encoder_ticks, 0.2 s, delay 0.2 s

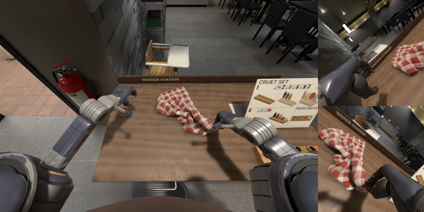R joints 105 64 -111 129 34 -60 38, 369 -302 909, 2 0 -100, 100 -6 2, 0, tips 14 39 124, 24 47 125, 6 48 124, -10 43 56, -22 42 51. L joints -106 -40 89 122 24 -56 21, 489 145 977, 37 -13 -92, -86 31 -40, 38, tips 15 -20 124, 24 -73 125, 6 -73 125, -10 -40 66, -21 -39 60. Torso joints 602. Base. Head 0 54. Camera 104 0 1453, 58 0 -81, 0 -100 0
3238,2772,783,3513,2436,1370,2484,0,14,39,124,24,47,125,6,48,124,-10,43,56,-22,42,51,838,1597,3061,3432,2321,1411,2284,38,15,-20,124,24,-73,125,6,-73,125,-10,-40,66,-21,-39,60,602,0,0,2048,2048,2667

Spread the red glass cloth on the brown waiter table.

3261,2879,695,3567,2389,1424,2614,0,19,69,109,18,33,118,5,35,116,-10,43,56,-21,42,51,838,1597,3061,3431,2321,1412,2284,38,15,-20,124,24,-73,125,6,-73,125,-10,-41,65,-21,-39,60,602,0,0,2048,2048,2667
